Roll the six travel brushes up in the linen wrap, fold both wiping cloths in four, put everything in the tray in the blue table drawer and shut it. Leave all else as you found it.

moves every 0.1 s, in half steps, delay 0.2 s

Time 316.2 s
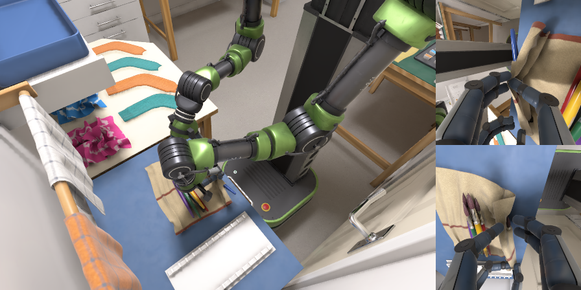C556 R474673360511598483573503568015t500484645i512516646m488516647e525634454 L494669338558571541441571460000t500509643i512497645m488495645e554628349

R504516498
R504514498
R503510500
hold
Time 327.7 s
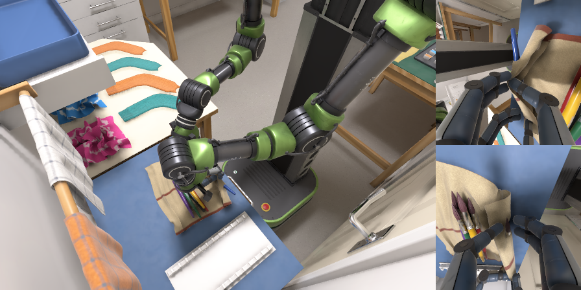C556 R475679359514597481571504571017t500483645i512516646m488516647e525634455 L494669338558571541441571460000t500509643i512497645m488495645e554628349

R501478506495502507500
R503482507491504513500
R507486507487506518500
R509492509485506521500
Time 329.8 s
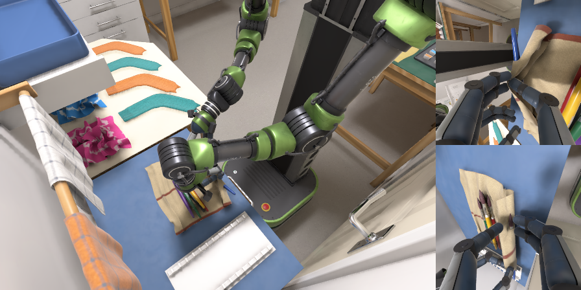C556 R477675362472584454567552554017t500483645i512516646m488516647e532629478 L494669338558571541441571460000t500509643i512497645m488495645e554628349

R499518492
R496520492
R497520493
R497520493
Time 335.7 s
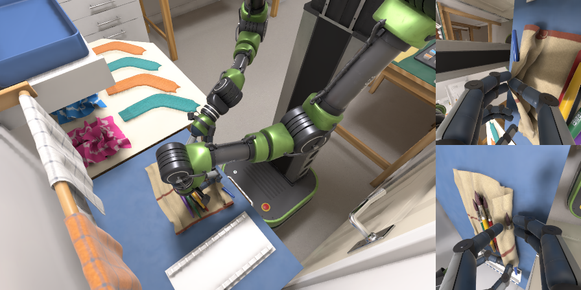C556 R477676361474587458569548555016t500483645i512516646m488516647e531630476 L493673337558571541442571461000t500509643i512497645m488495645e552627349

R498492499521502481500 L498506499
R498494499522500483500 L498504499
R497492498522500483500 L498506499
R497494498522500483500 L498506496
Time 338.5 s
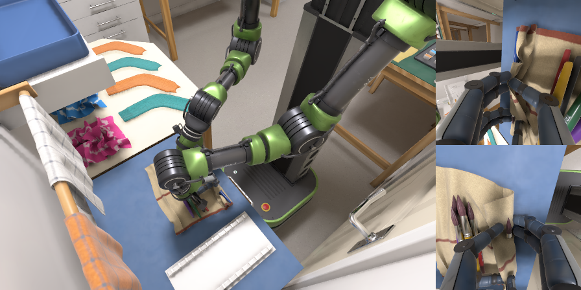C556 R474683358500600500572501569015t500483645i512516646m488515647e522634449 L491677336558571541441571460000t500509643i512497645m488495645e551626348

Rt500504500i500496500m500495500
hold
Ri500496500m500495500
Rt500504500i500495500m500494500
Rt500504500i500495500m500494500
Rt500505500i500495500m500497499
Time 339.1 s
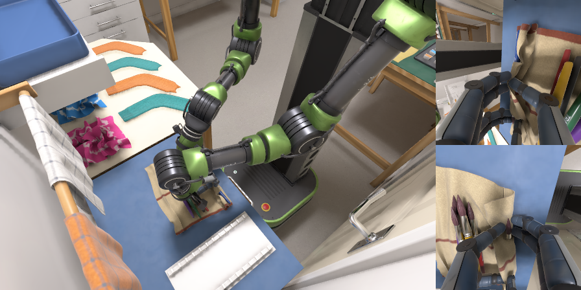C556 R474683358500600500572501569008t500487645i512512646m488511647e522634449 L491677336558571541441571460000t500509643i512497645m488495645e551626348

Rt500499500i500495500m500500499
Ri500497500
Rt500505498i500497498m500494498
Rt500509497i500495497m500492498
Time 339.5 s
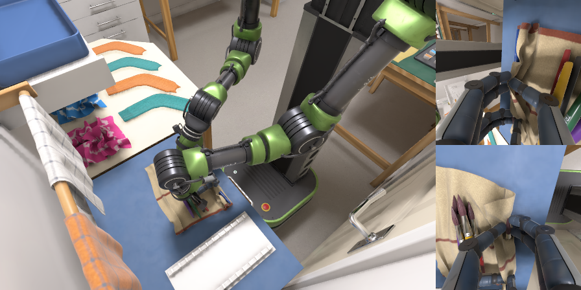C556 R474683358500600499572501569005t500487646i512508647m488510647e522634449 L491677336558571541441571460000t500509643i512497645m488495645e551626348

Rt500511496i500494497m500490497
hold
hold
hold
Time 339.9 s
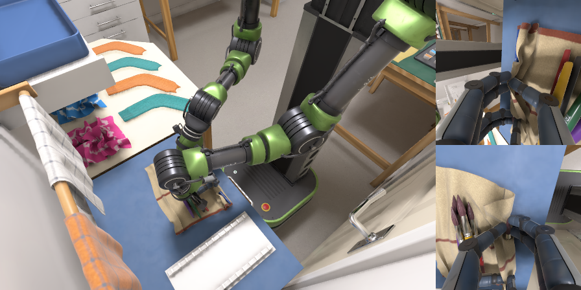C556 R474683358500600500572501569002t500489645i512508646m488509647e522634449 L491677336558571541441571460000t500509643i512497645m488495645e551626348

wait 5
Lt500501500i500497500m500498500
Lt500506502i500490501m500491501
Lt500509502i500487501m500488501
Li500489501
Lm500494501
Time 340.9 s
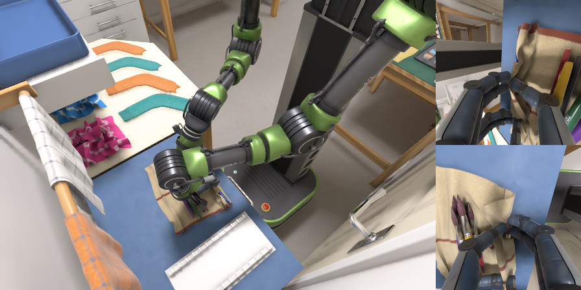C556 R474683358500600500572501569002t500489645i512508646m488509647e522634449 L491677336558571541441571460000t500511644i512494645m488493645e551626348

hold
hold
hold
hold
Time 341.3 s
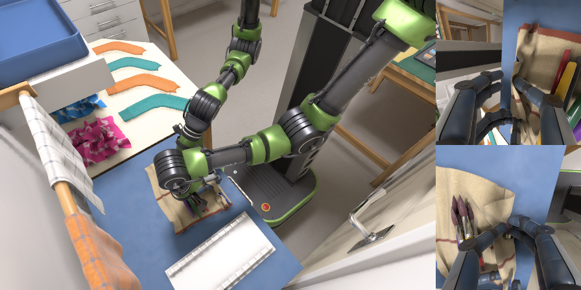C556 R474683358500600500572501569002t500489645i512508646m488509647e522634449 L491677336558571541441571460018t500518645i512483646m488483647e551626348

hold
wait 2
R502500501498502499500 L503492500498500503500
R502498501495502497500 L504484498494498508500
R502498501492502494500 L507474497488498514500
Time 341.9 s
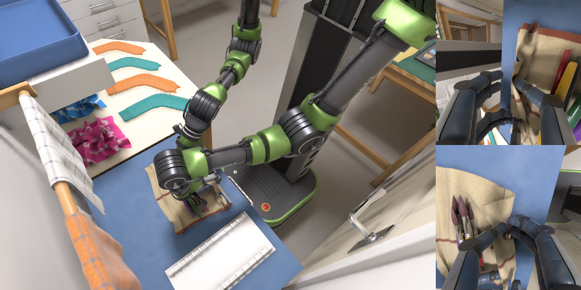C556 R474683358500600500572501569002t500489645i512508646m488509647e522634449 L491677336558571541441571460018t500518645i512483646m488483647e551626348

R500496503489502492500 L510468497484498518500
R500496503489504492500 L515472493481498523500
R499496502489504492500 L521480488480496525500
R500498500490502493500 L528490481480494525500
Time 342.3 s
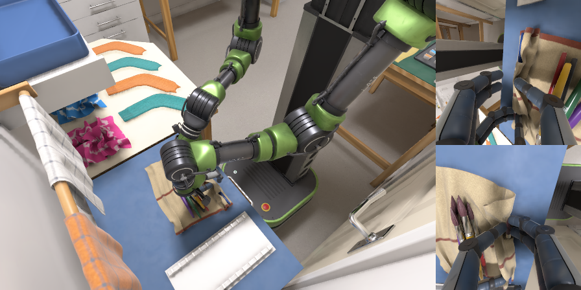C556 R474682358504600494573501568002t500489645i512508646m488509647e522634450 L491673335550579536436562455018t500518645i512483646m488483647e555628350

R500498500490500493500 L532496476480494525500
R502498501492500494500 L533500474480494525500
R500498503492502494500 L535502476480494525500
R500498503492502494500 L536504477480494525500
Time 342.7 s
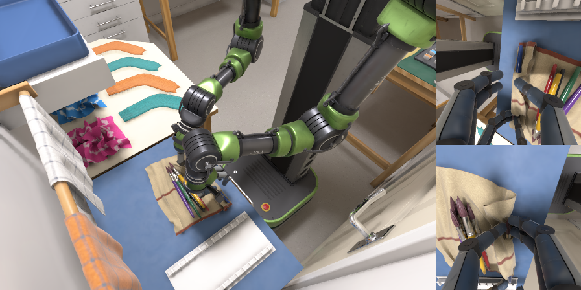C556 R474682358508599488574502567002t500489645i512508646m488509647e523634452 L496671331536590526429544445019t500518645i512483646m488483647e567632353

R500498503492502494500 L537504475479494527500
R502498501492500494500 L536504474479494527500
R502498501492500494500 L536504474479494527500
R502498501493500495500 L533506477480494525500
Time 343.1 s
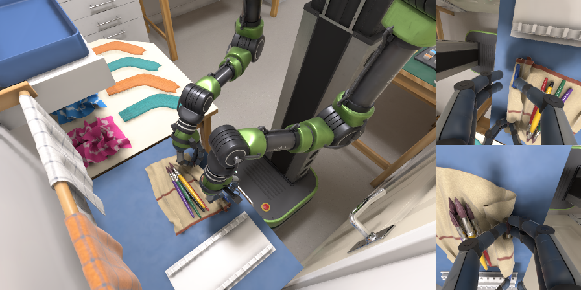C556 R474682358512598483575502566002t500489645i512508646m488509647e524634453 L502672325517597514425522437019t500518645i512483646m488483647e584634359

R502498501493502495500 L532504479482494522500
R500500503495502497500 L526504484486496517500
R499500502495500497500 L521502488488498514500
hold
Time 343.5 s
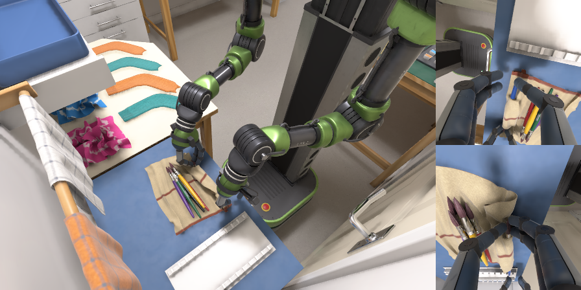C556 R474682358515597479575503566002t500490645i512508646m488509647e525634454 L508673321503600503426505433019t500518645i512483646m488483647e597634364

hold
hold
hold
hold
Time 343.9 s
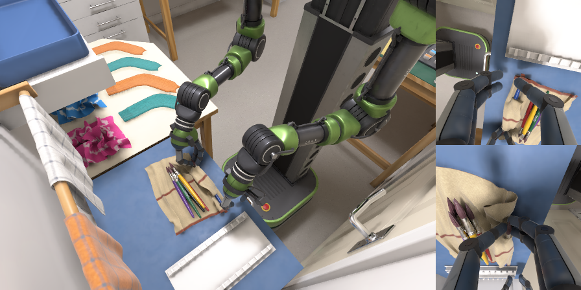C556 R474682358516596478575503566001t500490645i512507646m488509647e525634454 L509674320500600500426500433019t500518645i512483646m488483647e600633366

hold
L498500503m500501500
L493502503500502500500t500497499i500502499m500503499
L485504504500504500500t500499500i500499500m500501500
L478504507500506500500t500497499i500502499m500502499
L474506509500508500500t500495498i500504499m500504499
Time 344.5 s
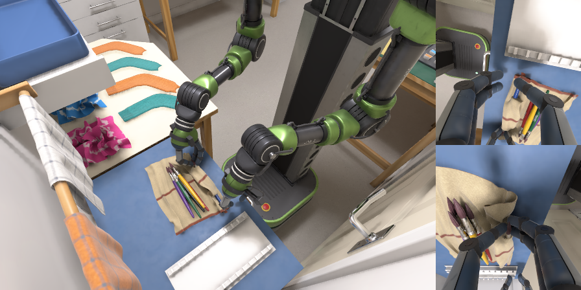C556 R474682358516596478575503566000t500490645i512507646m488509647e525634454 L508674320500600500426500433016t500517645i512484646m488485646e599633366

L474506509500510500500t500500501i500501500m500499500
L474506509500510500500t500502501
L475506507500508500500i500498501
L480504508499506502500i500499501
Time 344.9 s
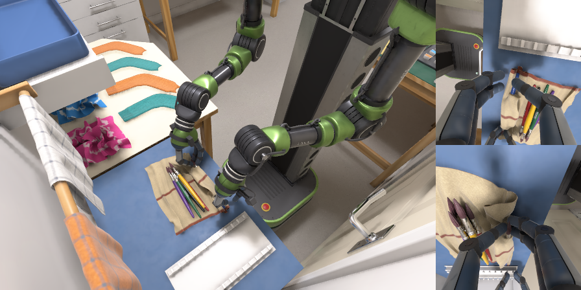C556 R474682358516596478575503566000t500490645i512507646m488509647e525634454 L503676322501600500422501438014t500516645i512485646m488485646e595634364

L487504505
L493500503500502500500
hold
hold
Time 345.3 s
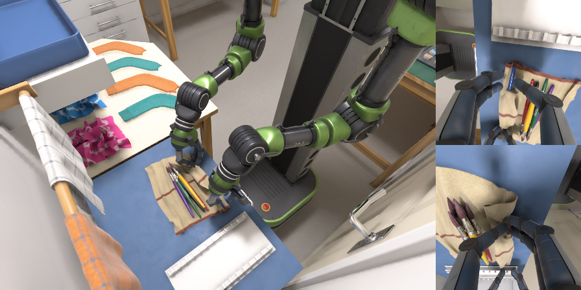C556 R474682358516596478575503566000t500490645i512507646m488509647e525634454 L499676322500600500420500440016t500517645i512484647m488484646e593634363

hold
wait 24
L500504503500502500500t500499500i500501500m500501500
L499508502500504500500t500497499i500502499
L494514501500506500500t500499500i500501500
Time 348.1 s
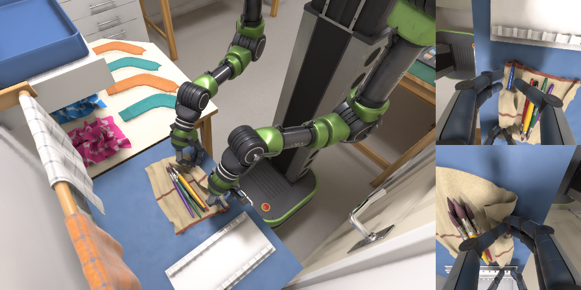C556 R474682358516596478575503566000t500490645i512507646m488509647e525634454 L499676322501600500420500440016t500517645i512484647m488484646e593634363

L493518500t500497499i500503499m500502499
L494522501499504502500t500495498i500505499m500504499
L497524500t500499500i500501500m500501500
L502520501t500502501i500498501m500499501
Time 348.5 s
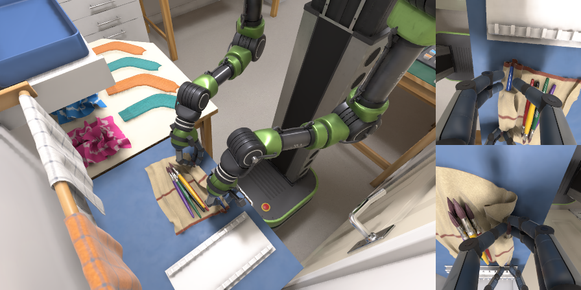C556 R474682358516596478575503566000t500490645i512507646m488509647e525634454 L498679322501600500418501442013t500515645i512486646m488485646e593634362

L502514501i500497501
Lt500503501
Lt500502501
L502502501
